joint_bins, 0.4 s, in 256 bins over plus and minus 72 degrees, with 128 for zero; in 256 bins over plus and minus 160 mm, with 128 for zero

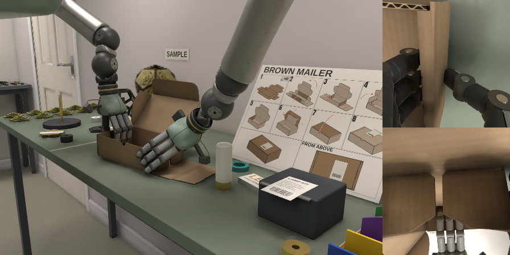R joints 59 64 -116 106 -12 13 -56, 359 -164 36, 6 74 -67, -100 7 0, 126, tips 0 -85 139, 23 74 147, 0 72 145, -23 71 146. L joints 77 21 -118 107 -54 -20 77, 375 44 35, 0 -12 -99, 6 99 -12, 4, tips 0 4 141, 23 -18 145, 0 -17 144, -23 -17 144. Torso joints 873. Base. Camera -326 -729 322, 80 56 -23, 57 -82 0

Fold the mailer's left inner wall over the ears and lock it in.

128 128 128 128 128 128 128 255 128 128 128 128 128 128 128 128 128 128 128 128 128 120 126 123 122 128 134 0 128 128 128 128 129 129 128 129 128 128 129 128 128 128 128 128
